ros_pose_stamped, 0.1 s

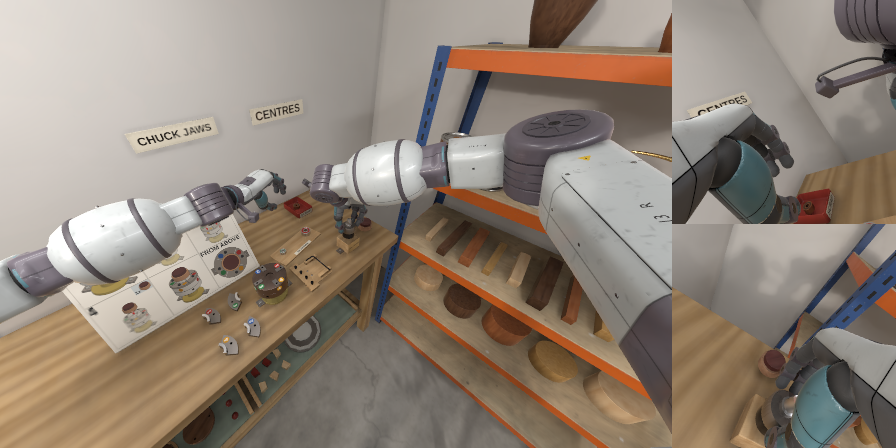R 780 -28 109, -1 -1 -100, 69 -72 0, 51, tips 21 22 154, 34 93 154, 9 93 155. L 779 221 223, 54 -18 -82, -78 25 -57, 36, tips 21 -30 153, 34 -87 154, 8 -87 154. Base. Head 2 40. Camera 153 2 644, 76 2 -65, 3 -100 0
right_pose: {position: {x: 0.7805, y: -0.0276, z: 0.1094}, orientation: {x: 0.928, y: 0.372, z: -0.005, w: 0.001}}
right_gripper: {position: 0.0507}
right_thumb: {thumb_x: 0.0215, thumb_y: 0.0217, thumb_z: 0.1536}
right_index: {index_x: 0.0339, index_y: 0.0926, index_z: 0.1544}
right_middle: {middle_x: 0.0093, middle_y: 0.0930, middle_z: 0.1546}
left_pose: {position: {x: 0.7785, y: 0.2215, z: 0.2229}, orientation: {x: -0.563, y: 0.770, z: -0.245, w: 0.175}}
left_gripper: {position: 0.0363}
left_thumb: {thumb_x: 0.0212, thumb_y: -0.0300, thumb_z: 0.1530}
left_index: {index_x: 0.0342, index_y: -0.0866, index_z: 0.1544}
left_middle: {middle_x: 0.0085, middle_y: -0.0869, middle_z: 0.1543}
base: {forward: 0.0000, left: 0.0000, turn_left: 0.000}
head: {pan: 0.027, tilt: 0.705}

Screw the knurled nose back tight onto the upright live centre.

right_pose: {position: {x: 0.7805, y: -0.0278, z: 0.1087}, orientation: {x: 0.808, y: 0.588, z: -0.001, w: -0.002}}
right_gripper: {position: 0.0502}
right_thumb: {thumb_x: 0.0209, thumb_y: 0.0218, thumb_z: 0.1535}
right_index: {index_x: 0.0339, index_y: 0.0936, index_z: 0.1544}
right_middle: {middle_x: 0.0093, middle_y: 0.0929, middle_z: 0.1547}
left_pose: {position: {x: 0.7790, y: 0.2217, z: 0.2214}, orientation: {x: -0.563, y: 0.770, z: -0.244, w: 0.175}}
left_thumb: {thumb_x: 0.0212, thumb_y: -0.0293, thumb_z: 0.1536}
left_index: {index_x: 0.0342, index_y: -0.0859, index_z: 0.1544}
base: {forward: 0.0000, left: 0.0001, turn_left: 0.000}
